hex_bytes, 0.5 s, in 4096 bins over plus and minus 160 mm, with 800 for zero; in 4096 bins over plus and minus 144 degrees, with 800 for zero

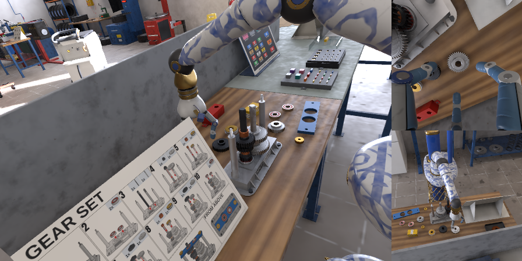R -70 441 653, 1 100 0, -98 1 19, 85, tips 0 -51 146, 43 25 146, -44 25 147. Base. Camera 555, -9 54 84, 99 17 0

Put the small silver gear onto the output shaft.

7F1832A24800800800670800800800800800800800800800800800800
